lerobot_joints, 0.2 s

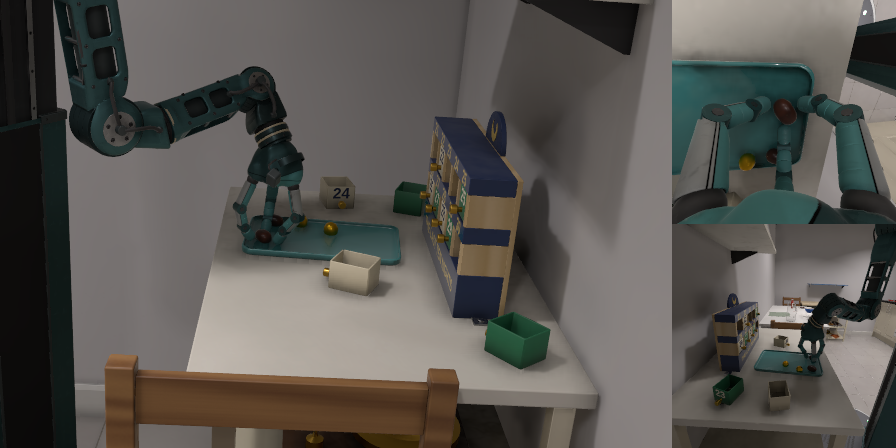R joints -68 1 103 -36 -93 -120, 250 253 22, -7 -11 -99, -100 1 7, 37, tips 0 -27 152, 23 14 152, -23 13 152. Torso joints 783. Base. Camera 1025 -971 583, -43 83 -35, 87 48 7
{"j1.pos": -67.6, "j2.pos": 0.6, "j3.pos": 103.3, "j4.pos": -35.6, "j5.pos": -93.2, "j6.pos": -119.6, "grip.pos": 25, "thumb_x.pos": 0.0, "thumb_y.pos": -26.9, "thumb_z.pos": 152.3, "index_x.pos": 23.4, "index_y.pos": 13.5, "index_z.pos": 152.4, "middle_x.pos": -23.3, "middle_y.pos": 13.4, "middle_z.pos": 152.2, "t1.pos": 783.3, "forward.pos": 0.0, "left.pos": 0.0, "turn_left.pos": 0.0}

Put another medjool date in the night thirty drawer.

{"j1.pos": -67.6, "j2.pos": 0.6, "j3.pos": 103.4, "j4.pos": -35.5, "j5.pos": -93.2, "j6.pos": -119.6, "grip.pos": 19, "thumb_x.pos": 0.0, "thumb_y.pos": -22.1, "thumb_z.pos": 152.3, "index_x.pos": 19.5, "index_y.pos": 11.5, "index_z.pos": 152.4, "middle_x.pos": -19.3, "middle_y.pos": 11.5, "middle_z.pos": 152.2, "t1.pos": 783.3, "forward.pos": 0.0, "left.pos": 0.0, "turn_left.pos": 0.0}
